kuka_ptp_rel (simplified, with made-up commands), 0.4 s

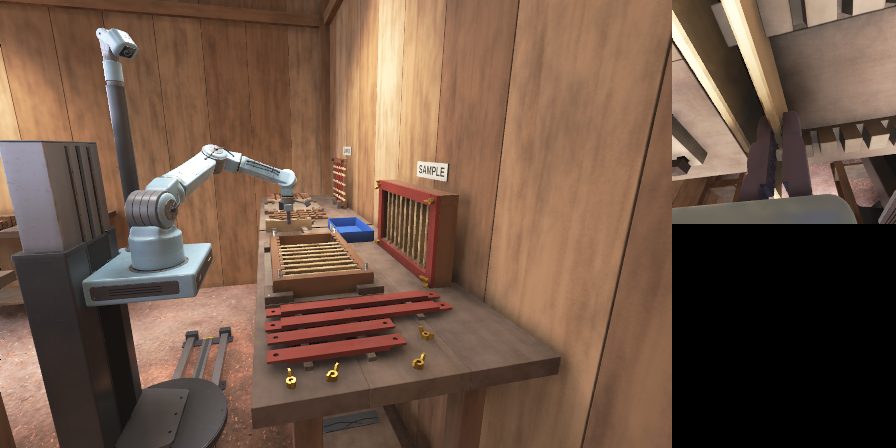R joints -75 68 -62 79 38 82 163, 497 429 54, 0 0 -100, 0 -100 0, 7. Torso joints 497. Base. Camera 405 -1053 391, 20 95 -23, 98 -21 0

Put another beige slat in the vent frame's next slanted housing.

PTP_REL {A1 -0.08, A2 -0.64, A3 -0.24, A4 -0.12, A5 -0.84, A6 0.64, A7 0.06}
GRIP(0.1)
